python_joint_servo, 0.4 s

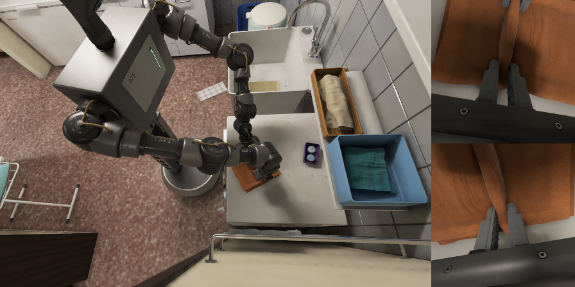R joints 69 -5 -117 27 -59 12 0, 611 -124 19, 0 1 -100, 76 65 0, 13. L joints 61 8 -110 75 -21 -27 -89, 543 -47 21, 38 -44 -82, -76 -65 0, 13. Torso joints 925. Base. Camera 564 -398 1042, -22 35 -91, 95 27 -12
right.servo_j([1.205, -0.081, -2.049, 0.476, -1.030, 0.205, -0.005])
right.gripper.move(0.013)
left.servo_j([1.073, 0.141, -1.925, 1.305, -0.364, -0.465, -1.556])
left.gripper.move(0.013)
torso.move(0.925)
base.move(0.000, 0.000, 0.000)

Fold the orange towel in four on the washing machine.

right.servo_j([1.229, -0.042, -2.008, 0.560, -1.044, 0.156, 0.014])
right.gripper.move(0.010)
left.servo_j([1.093, 0.146, -1.915, 1.333, -0.395, -0.483, -1.540])
left.gripper.move(0.010)
